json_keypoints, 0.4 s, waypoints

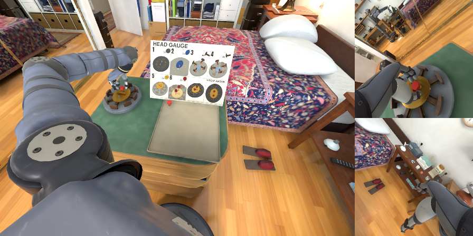R 540 -211 294, 0 0 -100, 80 -60 0, 96, tips 15 -12 123, 21 106 124, 4 106 125, -13 107 122, -28 104 102. L 393 694 69, 1 0 -100, 53 -84 0, 31, tips 15 -24 125, 24 -70 126, 7 -70 125, -10 -40 66, -21 -39 59. Base. Camera 109 49 553, 49 41 -77, 64 -77 0
{"right": {"points": [540.1, -211.3, 414.0, 493.3, -176.4, 294.2, 585.8, -246.4, 293.8], "thumb": [14.9, -12.0, 123.1], "index": [21.1, 105.7, 124.2], "middle": [3.9, 106.3, 125.3], "ring": [-12.5, 106.7, 121.6], "little": [-28.2, 104.4, 102.2]}, "left": {"points": [392.4, 693.8, 188.8, 406.9, 672.4, 68.9, 379.7, 715.4, 68.7], "thumb": [15.3, -24.0, 124.6], "index": [24.0, -69.9, 125.8], "middle": [6.7, -69.8, 125.5], "ring": [-10.1, -40.0, 65.8], "little": [-21.3, -39.2, 59.5]}, "base": [0.0, 0.0, 0.000]}

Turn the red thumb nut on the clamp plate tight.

{"right": {"points": [540.0, -211.4, 413.9, 493.2, -176.5, 294.1, 585.7, -246.5, 293.7]}, "left": {"points": [393.6, 694.4, 190.7, 418.4, 688.3, 70.8, 368.8, 699.6, 70.7], "thumb": [15.3, -23.4, 124.6], "middle": [6.7, -69.9, 125.4], "ring": [-10.2, -40.1, 65.9], "little": [-21.1, -39.1, 59.4]}}
